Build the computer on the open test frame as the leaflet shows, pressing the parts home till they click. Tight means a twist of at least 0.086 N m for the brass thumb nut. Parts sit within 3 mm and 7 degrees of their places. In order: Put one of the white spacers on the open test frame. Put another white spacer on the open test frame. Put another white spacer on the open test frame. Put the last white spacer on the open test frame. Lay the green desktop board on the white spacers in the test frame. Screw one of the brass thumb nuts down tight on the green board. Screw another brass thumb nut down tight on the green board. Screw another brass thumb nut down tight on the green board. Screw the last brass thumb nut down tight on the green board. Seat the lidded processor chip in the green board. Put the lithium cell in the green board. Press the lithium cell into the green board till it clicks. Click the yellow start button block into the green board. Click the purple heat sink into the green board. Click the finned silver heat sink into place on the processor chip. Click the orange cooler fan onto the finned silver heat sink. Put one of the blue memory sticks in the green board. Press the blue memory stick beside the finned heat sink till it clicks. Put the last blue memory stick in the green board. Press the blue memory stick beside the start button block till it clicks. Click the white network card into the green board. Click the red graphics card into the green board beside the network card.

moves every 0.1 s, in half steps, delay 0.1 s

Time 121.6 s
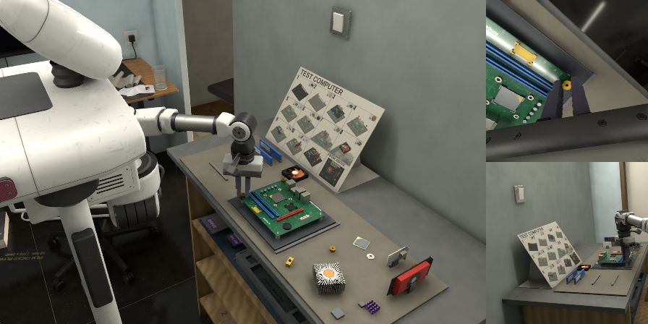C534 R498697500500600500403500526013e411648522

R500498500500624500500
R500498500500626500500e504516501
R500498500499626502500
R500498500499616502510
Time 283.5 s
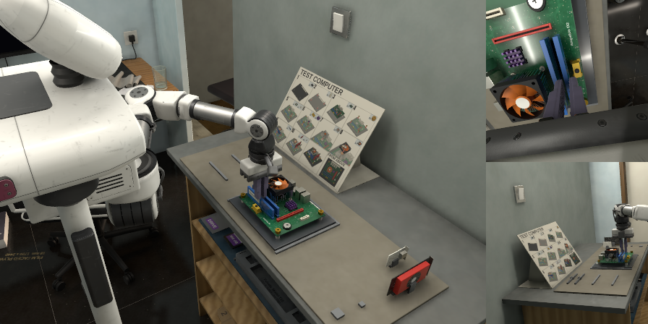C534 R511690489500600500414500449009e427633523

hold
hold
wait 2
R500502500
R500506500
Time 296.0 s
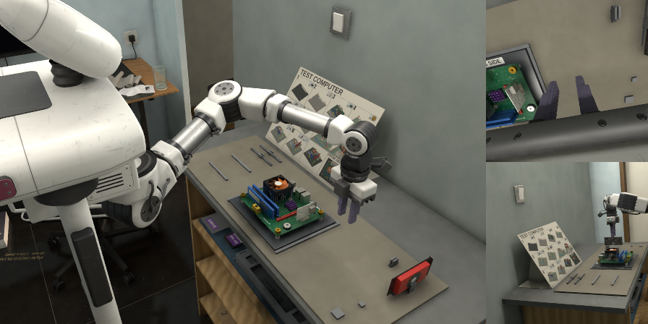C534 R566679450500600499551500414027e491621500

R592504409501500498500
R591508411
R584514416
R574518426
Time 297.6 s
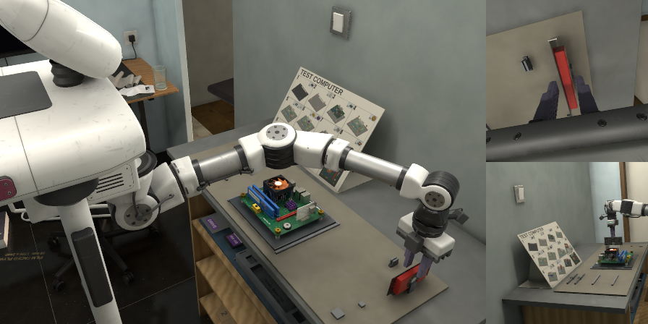C534 R597691418500600500551500414027e519632464

R500514500
hold
hold
R500500500500500500473
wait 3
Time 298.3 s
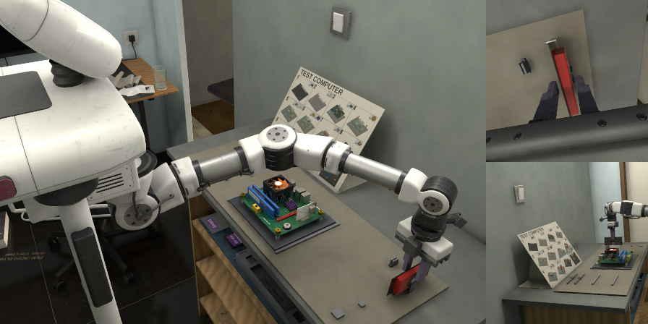C534 R598694418500600500551500414027e519633465

hold
hold
hold
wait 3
R500480500
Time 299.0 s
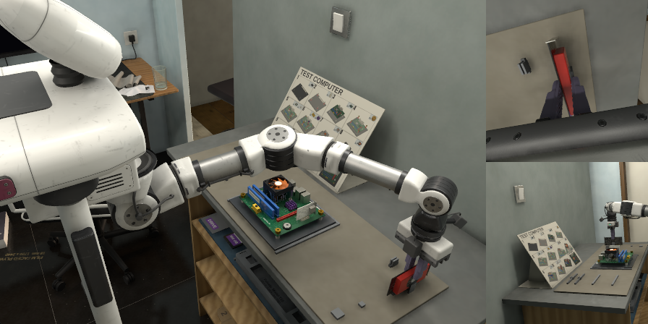C534 R598694418500600500551500414014e519633465

R500458500
R500432500
R495420504
R473416522
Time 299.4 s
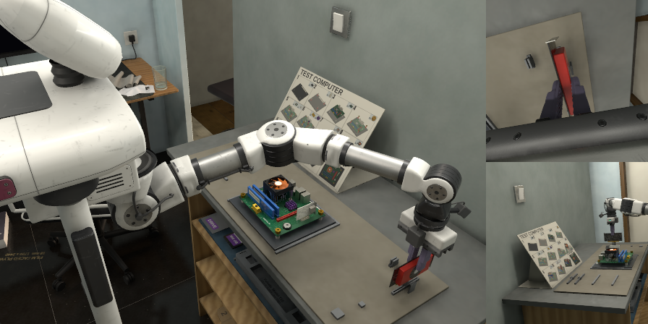C534 R597684418500600500551500414014e519630464

R449422547
R426440567
R413460577
R407478583500500503500
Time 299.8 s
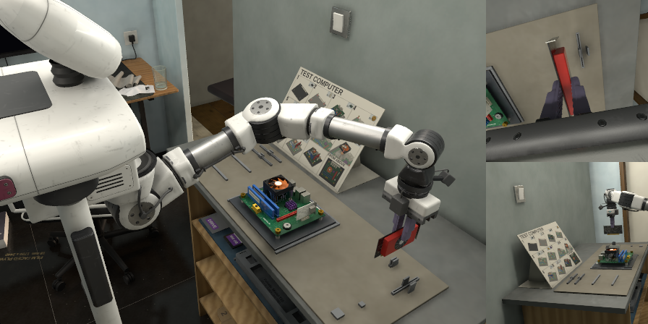C534 R586670428501600500551499414014e511620475

R406488584
R406494584e414492590
R406498584
R406500584
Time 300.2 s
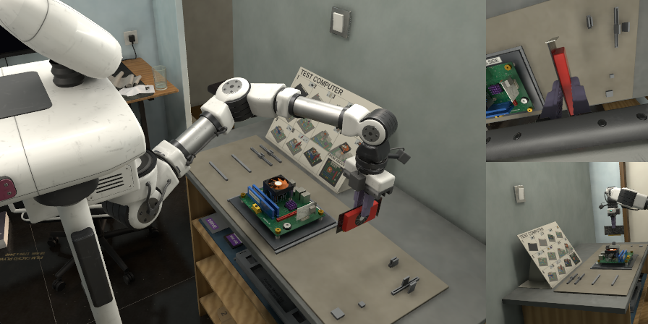C534 R567667446501600500551500414014e494616495

R404502583
R403504585
R405506586
R407512583
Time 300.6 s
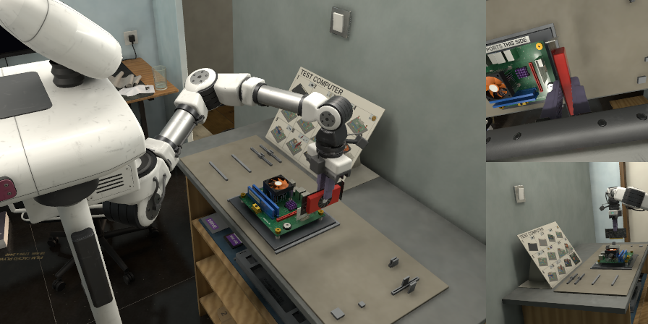C534 R547668463501600500551500414014e473615509

R416524574
R442546549
R472564524
R492564507
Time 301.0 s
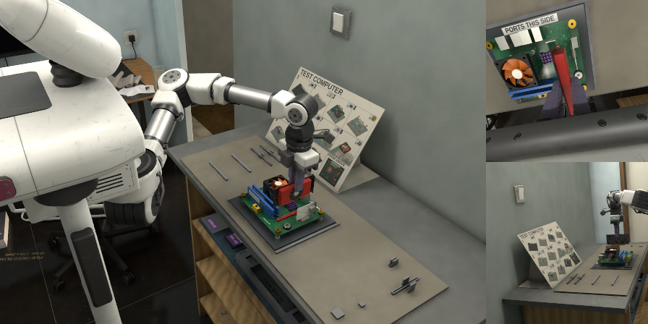C534 R533675476500600500551500414014e453618518

R499548502e503528510
R501524498
hold
hold
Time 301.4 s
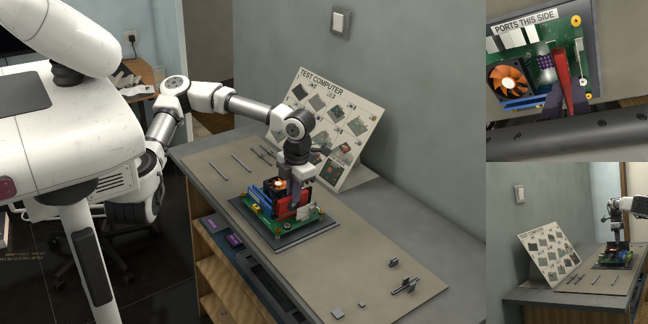C534 R533683477500600500551500414014e453624520

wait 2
R500504503498500499500
R500508503
R500510503
R500508500
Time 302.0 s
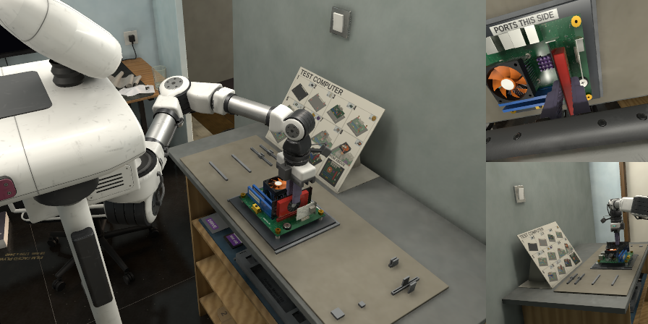C534 R533684477501600500551499414014e452624520

R501510498
R500510500
hold
hold
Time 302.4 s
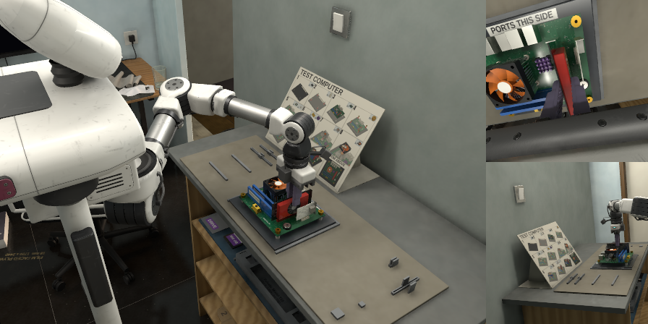C534 R533686477501600500551499414014e453625520

R500500500
hold
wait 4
R499502502
R499506502
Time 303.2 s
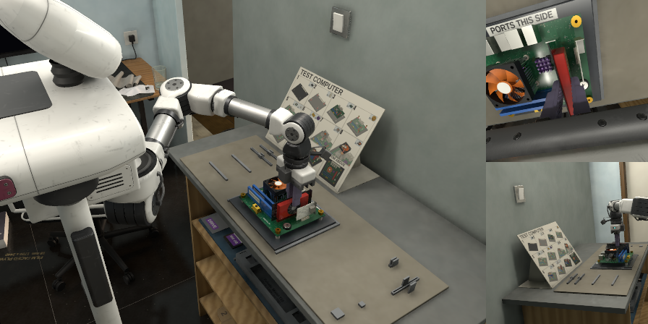C534 R533686477501600499551499414014e453625520

R499510502
R500516500
R500520500499500502500
R499524502
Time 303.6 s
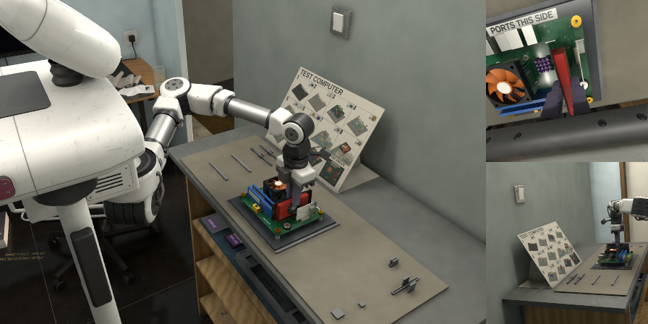C534 R533686477501600500551499414014e453625520

R499528502
R499534502
R500538500
R500542500
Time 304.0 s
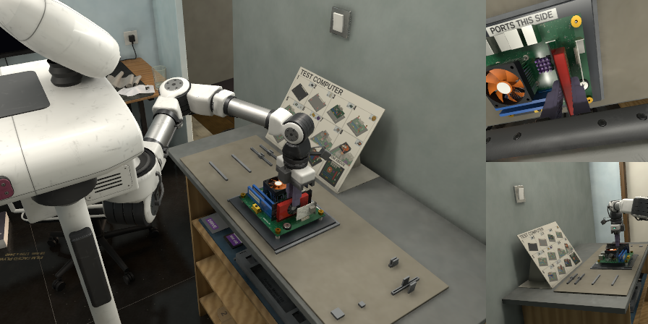C534 R533686477501600499551499414014e453626520

R502502501
hold
hold
R502502501500500500500
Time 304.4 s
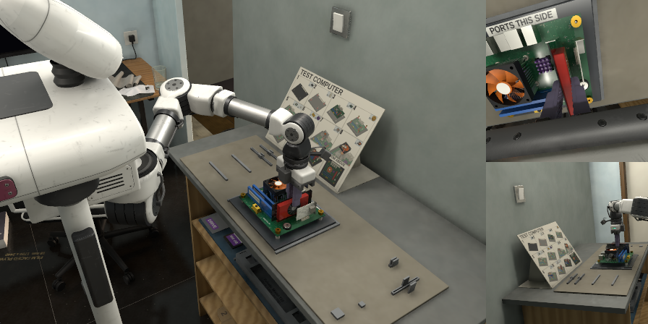C534 R533686477501600499551499414014e452625520

hold
hold
R500500500
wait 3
R502500501500500500510
R500500500500500500507
hold
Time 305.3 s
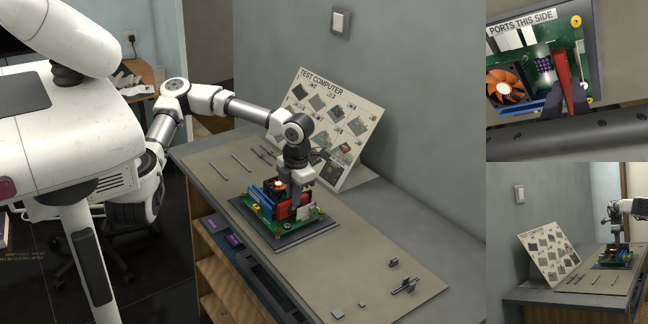C534 R533686477501600499551499414014e452625520

hold
hold
hold
hold
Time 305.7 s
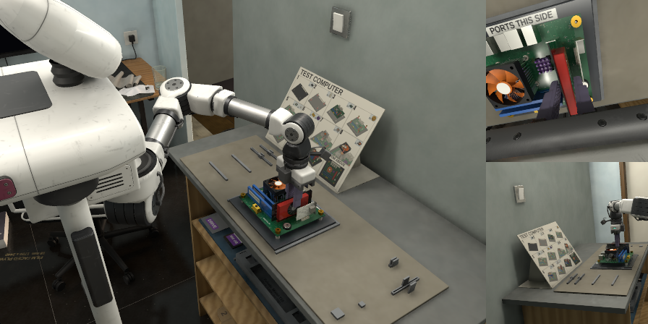C534 R533686477501600499551499414021e452625520

hold
R500486500
R500468500499500502538
R500446500
R495430496500500500500
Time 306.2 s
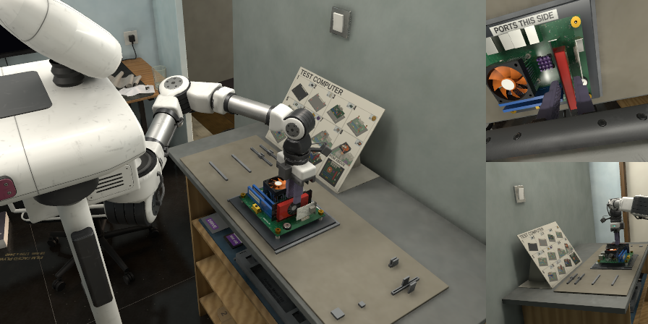C534 R533682477500600499551499414021e452624520

R480418493
R465414486
R449432478
R442458474
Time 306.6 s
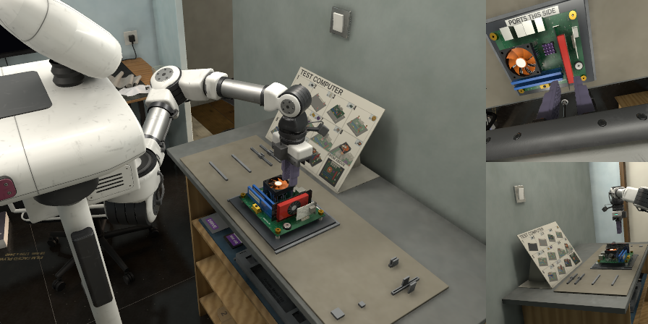C534 R528665475501600499551499414024e449616518

R450482477
R464494485
R480500493
hold
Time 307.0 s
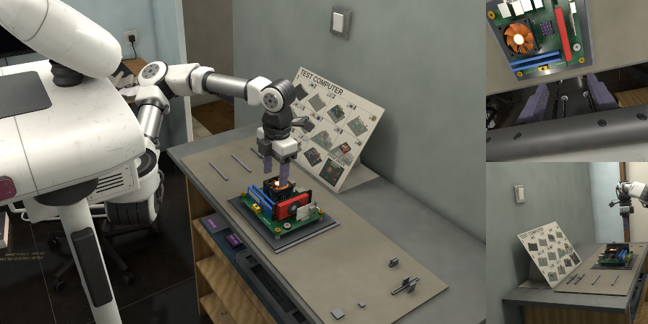C534 R518661471501600499551499414059e441613517

hold
hold
hold
hold
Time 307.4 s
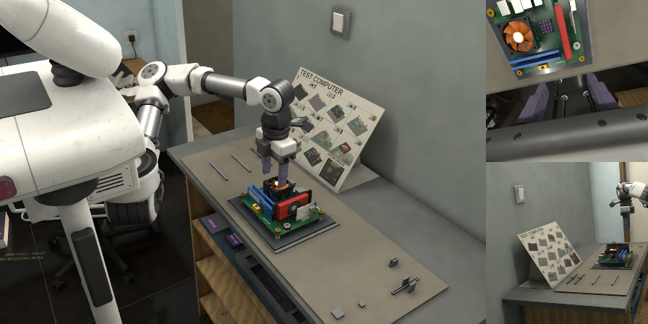C534 R518661471501600499551499414059e441613517

hold
hold
hold
hold
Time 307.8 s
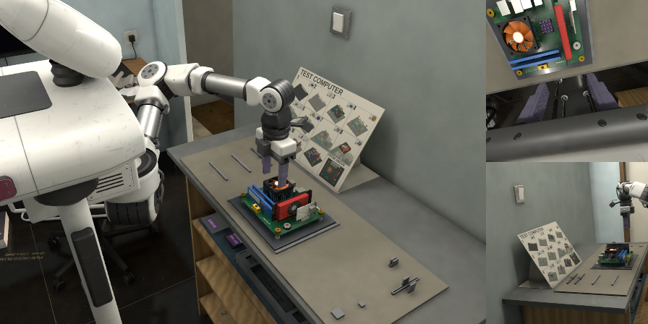C534 R518661471501600499551499414059e441613517

done
